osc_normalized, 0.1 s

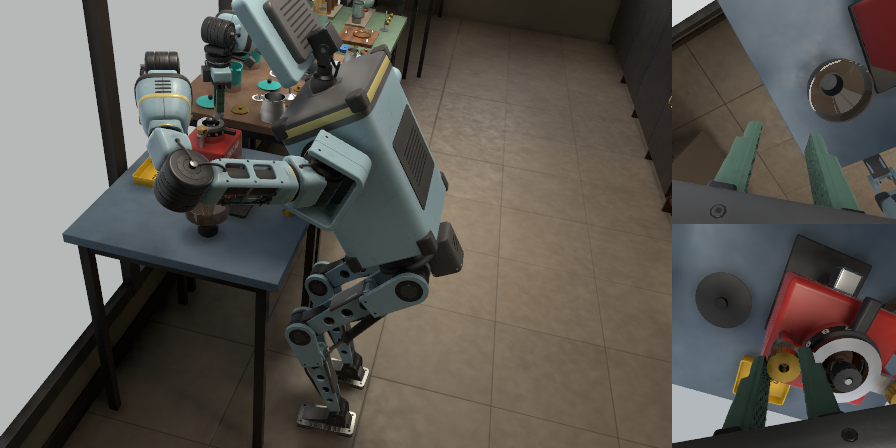R 445 -64 1029, 1 1 -100, -55 83 1, 26. L 445 250 1053, 0 0 -100, -64 -76 0, 39. Base. Camera -181 1443 1837, 14 -79 -59, -97 -23 9

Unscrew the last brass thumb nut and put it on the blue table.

[0.001, 0.001, 0.004, -0.006, -0.002, 0.183, 1.00, 0.000, 0.000, 0.000, 0.000, 0.000, 0.000, 0.29, 0.000, 0.000, 0.000]
